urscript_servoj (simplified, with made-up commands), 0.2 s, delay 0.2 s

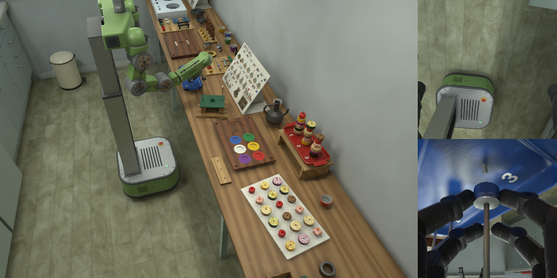R joints -16 -18 81 46 98 -149 -121, 405 42 913, -29 49 -82, -85 -52 -1, 19, tips 18 -18 146, 18 17 146, -18 11 144, -18 -11 144. L joints 89 27 60 19 131 133 -132, 95 750 933, 0 0 -100, 100 10 0, 126, tips 18 74 147, 18 -74 147, -18 -74 147, -18 74 147. Torso joints 678. Base. Camera 4 -1731 2141, 20 67 -71, 96 -29 0
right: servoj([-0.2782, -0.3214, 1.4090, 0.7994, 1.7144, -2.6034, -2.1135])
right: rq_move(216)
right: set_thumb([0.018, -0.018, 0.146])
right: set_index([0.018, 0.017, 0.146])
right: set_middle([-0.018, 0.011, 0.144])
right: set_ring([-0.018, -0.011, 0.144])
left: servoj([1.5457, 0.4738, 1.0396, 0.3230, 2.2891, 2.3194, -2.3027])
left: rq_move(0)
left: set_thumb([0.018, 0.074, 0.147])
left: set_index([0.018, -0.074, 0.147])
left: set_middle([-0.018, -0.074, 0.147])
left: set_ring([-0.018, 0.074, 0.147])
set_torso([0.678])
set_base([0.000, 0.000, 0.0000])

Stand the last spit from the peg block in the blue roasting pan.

right: servoj([-0.2794, -0.3178, 1.3794, 0.8166, 1.6955, -2.5834, -2.1350])
right: rq_move(247)
right: set_thumb([0.018, -0.014, 0.144])
right: set_index([0.017, 0.012, 0.144])
right: set_middle([-0.018, 0.012, 0.144])
right: set_ring([-0.018, -0.012, 0.144])
